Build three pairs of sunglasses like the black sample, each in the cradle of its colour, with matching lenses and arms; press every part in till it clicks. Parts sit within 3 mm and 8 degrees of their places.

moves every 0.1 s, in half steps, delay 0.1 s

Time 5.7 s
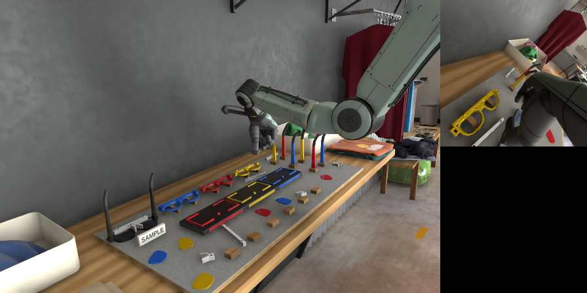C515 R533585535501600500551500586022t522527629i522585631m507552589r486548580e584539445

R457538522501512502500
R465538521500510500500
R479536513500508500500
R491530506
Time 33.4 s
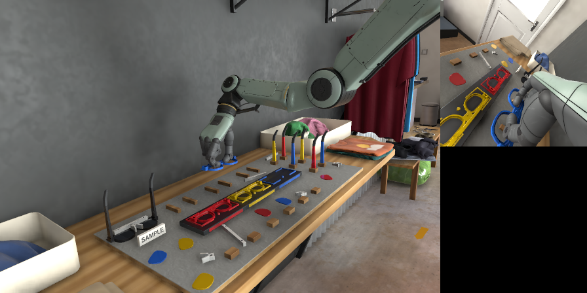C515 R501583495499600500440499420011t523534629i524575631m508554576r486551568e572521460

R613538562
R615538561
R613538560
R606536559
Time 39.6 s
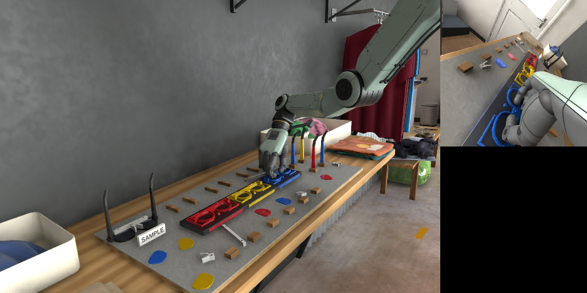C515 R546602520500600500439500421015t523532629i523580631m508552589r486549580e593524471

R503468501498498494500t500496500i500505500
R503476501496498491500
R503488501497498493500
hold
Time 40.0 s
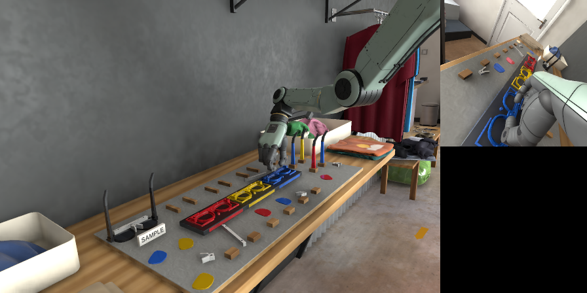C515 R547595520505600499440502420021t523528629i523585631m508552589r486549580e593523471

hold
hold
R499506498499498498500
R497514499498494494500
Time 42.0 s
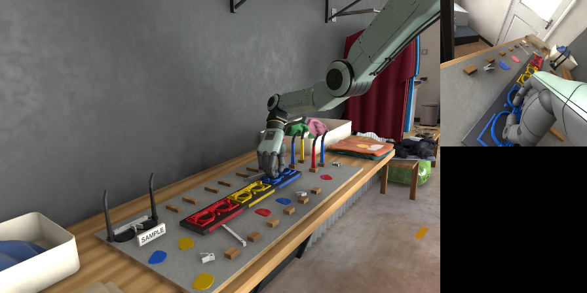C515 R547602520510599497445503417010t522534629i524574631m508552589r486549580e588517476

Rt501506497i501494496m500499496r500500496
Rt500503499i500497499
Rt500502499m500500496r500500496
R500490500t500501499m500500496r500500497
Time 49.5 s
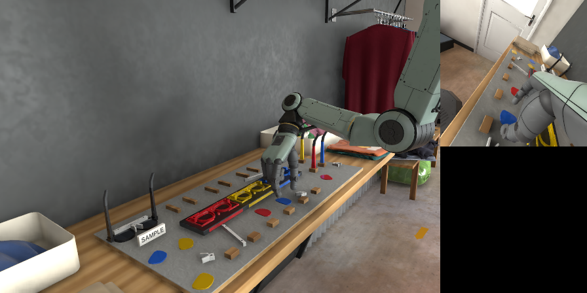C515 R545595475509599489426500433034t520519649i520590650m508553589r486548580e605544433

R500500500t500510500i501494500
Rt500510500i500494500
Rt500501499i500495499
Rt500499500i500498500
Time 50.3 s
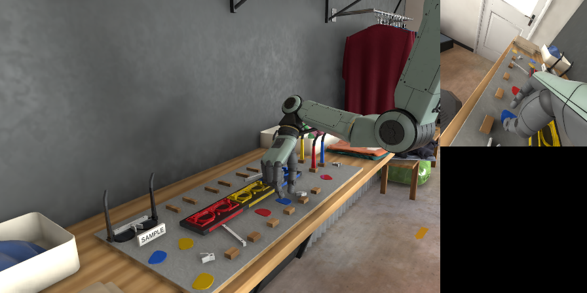C515 R545598474509599488425499433013t520533649i521576650m508553589r486548580e605545433

R500522500t500501500i500502500m500500501r500500501
R500512500r500500501
hold
hold
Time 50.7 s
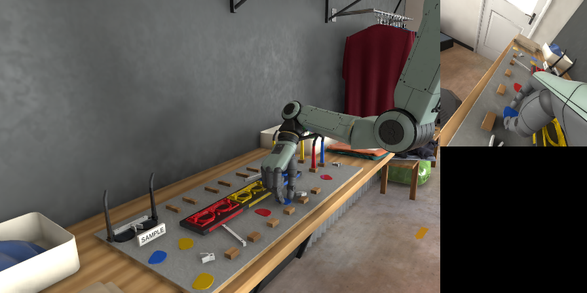C515 R545602475509599488425499433010t520535648i521577650m508553590r487548580e605544433

Rt499500500i500499500
Rt499504500i500496500
hold
Ri500496500
Rt500505500i501495500
hold
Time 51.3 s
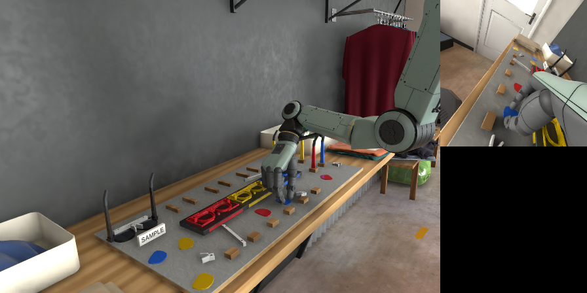C515 R545602475509599489425499433008t520537649i521574650m508553590r487548580e605545433

Rt500505500i501494500
Rt500502499i500497499
Rt500506498i501494498m500500497r500500497
Rt500507498m500499496r500500496
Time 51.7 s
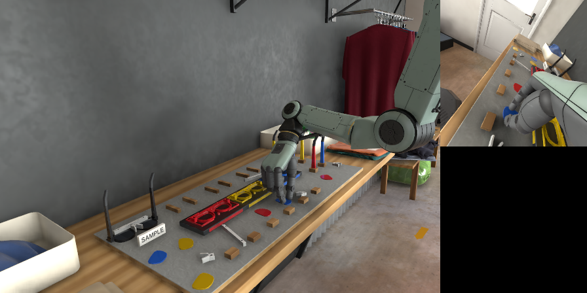C515 R545601475509599489425499433004t520539649i522571651m508553590r487548580e605545433

Ri501493498
R502496499m500500496r500500497
R502486499m500500496r500500497
R500474500
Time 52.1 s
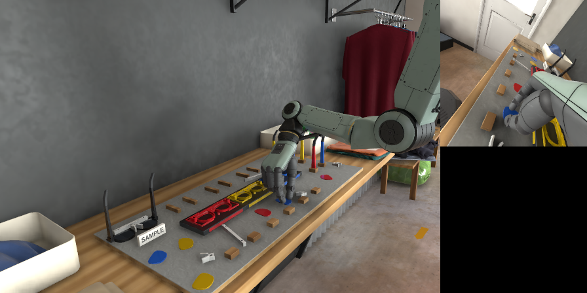C515 R545601475509599489425499433004t519538649i522571651m508552585r487549575e605545433

R500470500m500500496r500501497
R500480500
Rm500500497r500501497
Rm500501498r500501498
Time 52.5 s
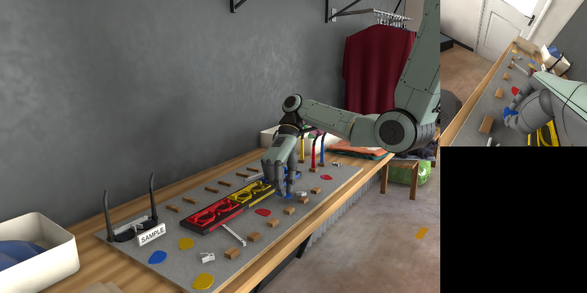C515 R545596475509599489425499433005t519538649i522571650m508552581r487549572e605545433

hold
R500500500499502498500
R501498508499508498500
R502498521500516500500
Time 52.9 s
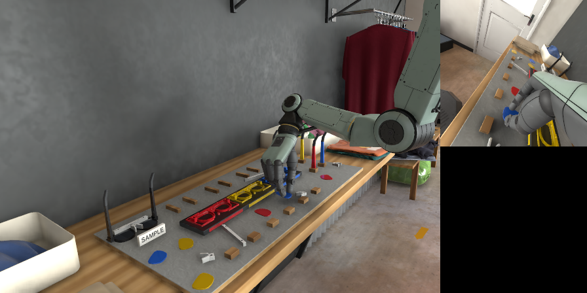C515 R545596475510599488424500434005t519538649i522571650m508553578r487550570e605545433

R505498539501530502500
R509496555500542500500
R514494566500552500500
R513494570500558500500
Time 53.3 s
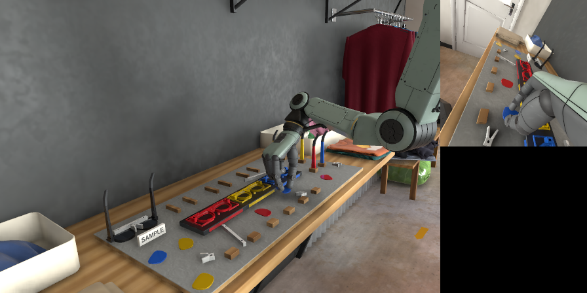C515 R546595483507599486413499452005t519538649i522571650m508553578r487550570e607544434

R512496573502558499500
R513496575502558499500
R513494575502560499500
R512494573502560499500
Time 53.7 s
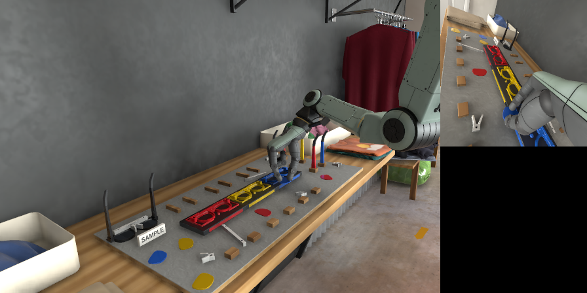C515 R549594501500599484400500500005t519538649i522571650m508553578r487550570e609545435

R511494571502560499500
R511494571502560499500
R510494567504554500500
R509496559504548500500
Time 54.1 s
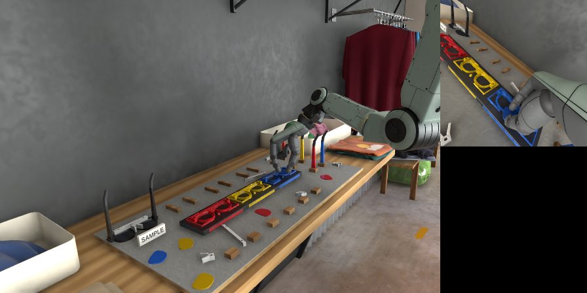C515 R551593516493599485410500543005t519538649i522571650m508553578r487550570e611545435

R508498542502536499500
R504498526502522499500
R501498513502510499500
hold
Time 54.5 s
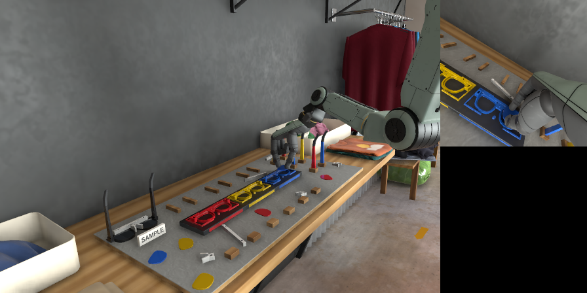C515 R553592525490599488422500563005t519538649i522571650m508553578r487550570e611545435

R500500500502500499500
hold
Rm500500499r500501499
R499510498500502500500t501508498i501492498
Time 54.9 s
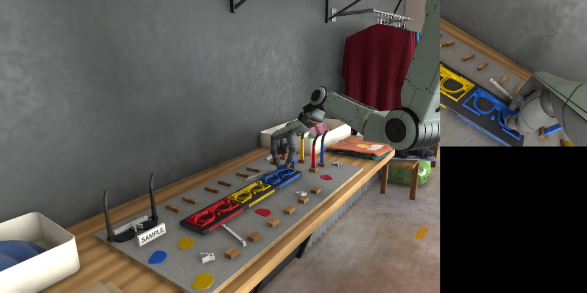C515 R553592525490599489423500563005t519538649i522571650m508553578r487550570e611545435

R497520497m500501498r500501498
R497518497
R499512498
R500506500
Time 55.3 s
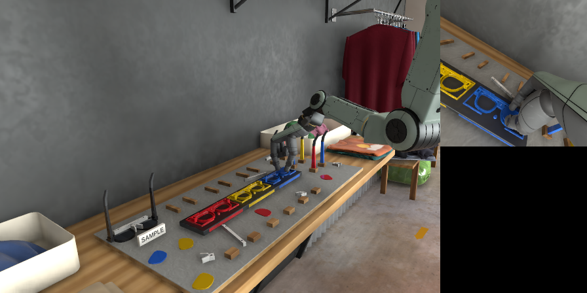C515 R552596525490599489423500564005t519538649i521571651m508554576r487552568e611545434

hold
Rt501506498i501495498m500500502r500499502
Rt501502499i500500499m500500505r500499506
Rt500499500i499503500m500499507r500497511
Ri499503500m499498510r500497508
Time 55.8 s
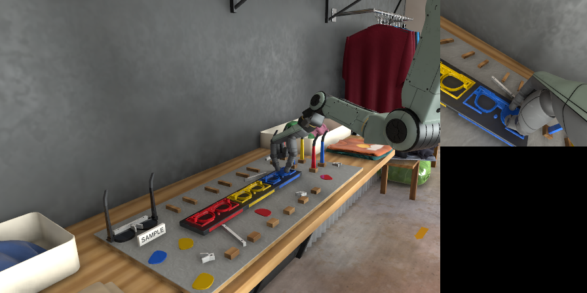C515 R552596525490599489423500564006t519538649i522572650m508554579r487551570e611545434

Rr500499506
Rt500502500i500497500m500500505
Rt500506500i501494500
Ri501494500
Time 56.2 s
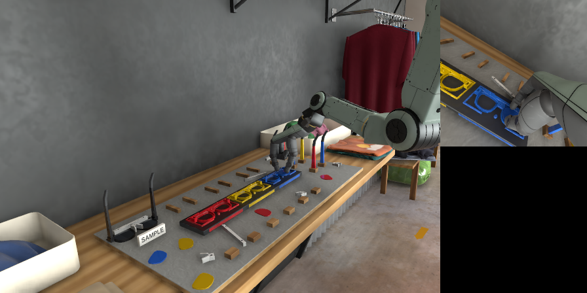C515 R552596525490599489423500564006t519538649i521574651m508552588r487548580e611545434

Rt500505500i501496500
Rt500503499i500495499r500500499
Rt500501500i500499500r500499500
hold
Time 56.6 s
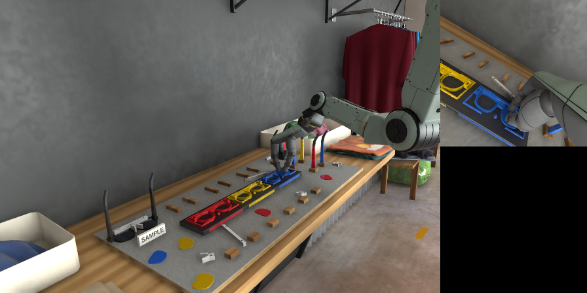C515 R552596525490599489423500564000t520544649i522567650m508553589r487549580e611545434

R500500500502500499500
R501500502
R503500501t500501500r500501500
R503500501501500497500
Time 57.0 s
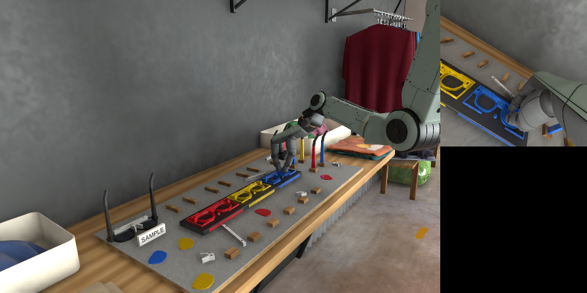C515 R552596525490599489423499564000t519544649i522567651m508553589r487548580e611545434

R503506501
R502512499
R501516497
R500524496
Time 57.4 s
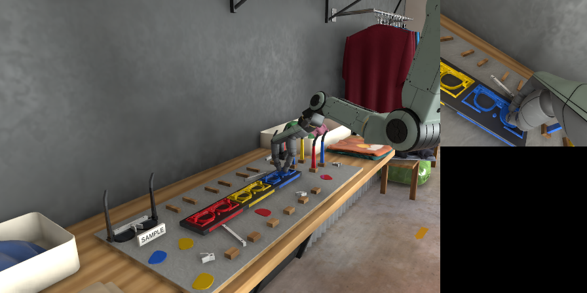C515 R553596525491599490423500564000t520545649i522567651m508553589r487549580e611545434

R502530495
R502534495
Rt500499500
R502534495
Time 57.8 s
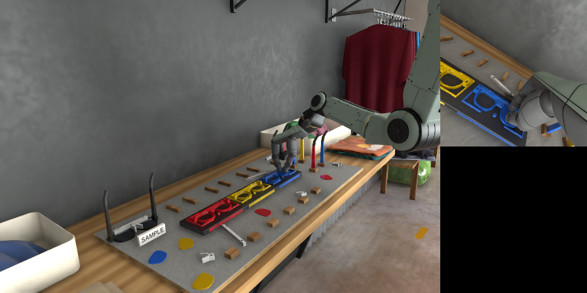C515 R553596525491599491423499564000t520545649i522567651m508553589r487549580e611545434

Ri499500499
Ri499501499
hold
hold
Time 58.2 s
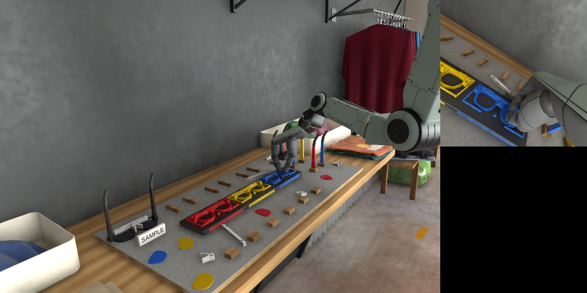C515 R553597525491599491423499564000t520546648i522568650m508553589r487549580e611545434

R499516498t500501500i500498499r500500499
R500502500t500499500i500499500
R499490498t500495500i500502500
R502480488501502502500t500495501r500500501
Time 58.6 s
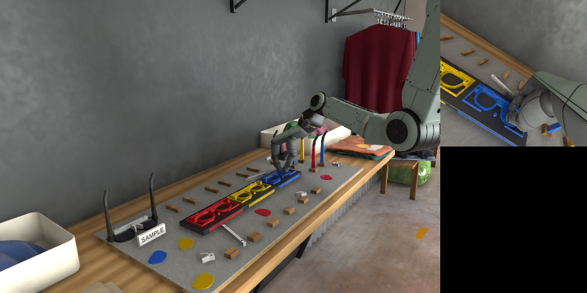C515 R553597525492599490423500564000t520546648i522568649m508553589r487549579e611545434

R509482464501504502500t500493501i499507501
R518490439500506500500t500491500i499509500
R528500413500510500500t500489500i499510500
R533504396500512500500t500490500i499509500
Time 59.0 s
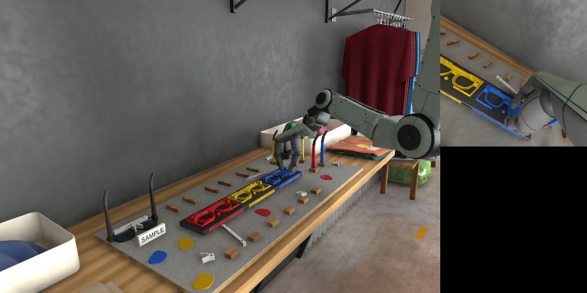C515 R556593515491599491426499567009t519536649i521576650m508553589r487549580e614547426

R547506397498514501500
R559506416498516501500
R567506458498518501500
R573506505498518501500t500504500i500498500
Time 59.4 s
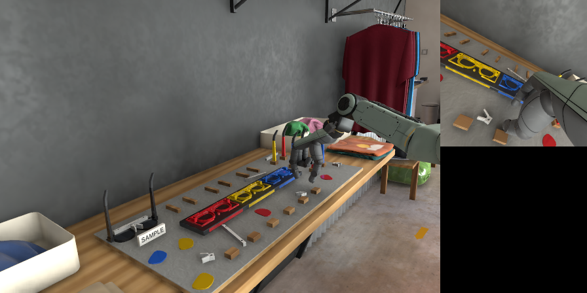C515 R567594495489599492434499575021t519528649i520583650m508553589r487549580e622548402

R576506554498516501500t500506500i500495500
R575508584497514499500t500506500i500495500
R566506594499512498500t500505500i500495500
R557504587499512498500t500497500i500502500
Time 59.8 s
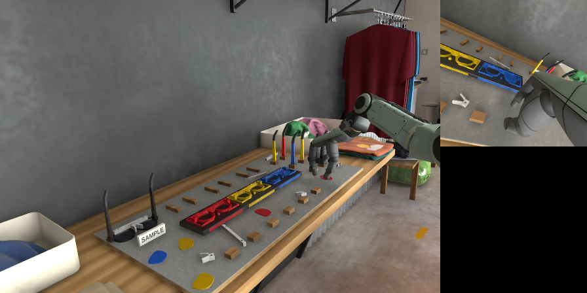C515 R583596508487599492443499582013t520534649i520579650m508553589r487549580e620548403

R541500565t500493500i499506500
R525500540501504497500
R512500519t500497500
R502498506502502499500
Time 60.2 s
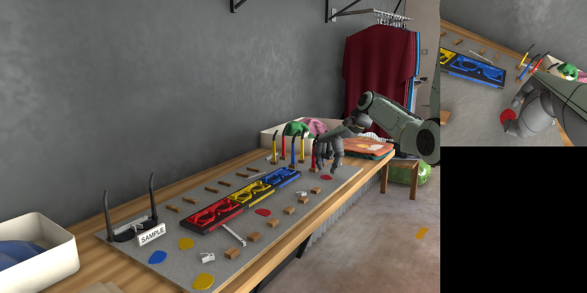C515 R590596520487599492448500585021t519529649i520583650m508553589r487549580e619548415

R500500500
hold
R500504500
R497514499500498500500
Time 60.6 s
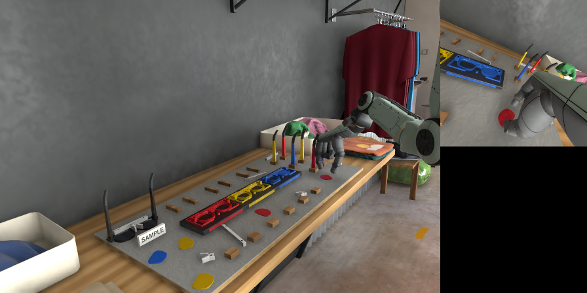C515 R591596520487599493448499585021t519528649i520584650m508553589r487549580e619548415

R497526499
R500528500500498500500
R500522500
R500512500
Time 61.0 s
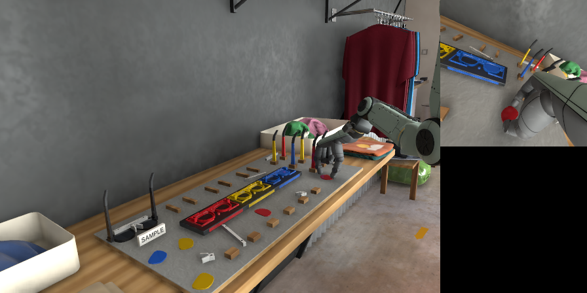C515 R590601520487599492447500585021t519528649i520584650m508553589r487549580e619548415

hold
Rt500503500i500497500
Rt500506500i501494500
Ri501494500
Rt500506500i501494500
